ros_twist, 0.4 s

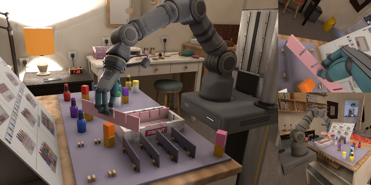R 596 172 134, -2 -2 -100, 79 61 -2, 0, tips 13 33 104, 18 46 104, 5 45 103. Base. Camera 745 720 377, -38 -87 -32, -92 39 2

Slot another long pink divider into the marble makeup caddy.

twist: {linear: {x: -0.098, y: -0.041, z: -0.007}, angular: {x: -0.01, y: 0.01, z: 0.71}}
gripper: {position: 0.000}
thumb: {thumb_x: 0.000, thumb_y: 0.000, thumb_z: 0.000}
index: {index_x: 0.000, index_y: 0.000, index_z: 0.000}
middle: {middle_x: 0.000, middle_y: 0.000, middle_z: 0.000}
cmd_vel: {linear: {x: 0.000, y: 0.000}, angular: {z: 0.000}}
